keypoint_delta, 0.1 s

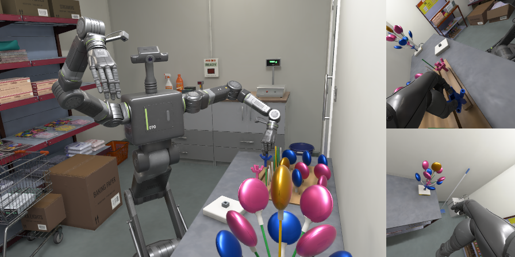R -263 137 938, 0 100 0, 48 0 -88, 96, tips 15 -12 123, 21 106 124, 4 106 125, -13 107 122, -28 104 102. L 379 637 1618, 0 100 -1, 53 1 85, 7, tips 16 -31 123, 15 -62 124, 7 -44 64, -10 -41 57, -22 -41 52. Base. Camera 1547, -2 28 96, 100 6 0

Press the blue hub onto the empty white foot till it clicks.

R500500500 L500488500496501493503501505t502479493i504521492m500500500r500500499l500500500 B500500500
